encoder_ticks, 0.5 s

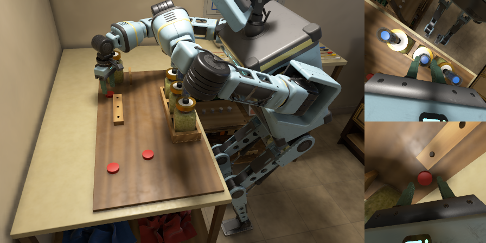R joints 122 26 -99 56 96 -83 61, 666 -244 55, 0 1 -100, 51 86 1, 57. L joints 139 9 -82 91 -53 95 -73, 381 -44 262, -32 -11 -94, -34 94 0, 29. Torso joints 357. Base. Camera 595 833 735, -20 -74 -64, -97 22 5
3439,2344,919,2688,3144,1099,2739,57,3627,2153,1111,3080,1450,3127,1216,29,357,0,0,2048

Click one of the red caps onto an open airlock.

3439,2345,919,2689,3143,1100,2739,57,3610,2220,1090,3055,1385,3170,1120,36,358,0,0,2048
